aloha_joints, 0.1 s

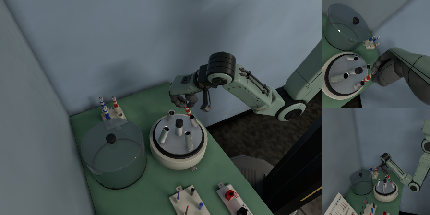R joints -25 8 125 -33 -110 14, 505 91 1075, -14 -26 -95, 97 -21 -9, 7, tips 19 42 149, 31 70 150, 8 67 149, -13 52 67. Torso joints 792. Base. Camera 448 626 1669, 18 -63 -76, -97 -26 -2
[-0.442, 0.137, 2.177, -0.567, -1.922, 0.237, 0.06, 0.019, 0.042, 0.149, 0.031, 0.070, 0.150, 0.008, 0.067, 0.149, -0.013, 0.052, 0.067, 0.792, 0.000, 0.000, 0.000]

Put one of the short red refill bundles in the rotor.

[-0.437, 0.139, 2.169, -0.562, -1.930, 0.237, 0.00, 0.020, 0.055, 0.145, 0.029, 0.064, 0.148, 0.008, 0.061, 0.146, -0.013, 0.052, 0.067, 0.792, 0.000, 0.000, 0.000]
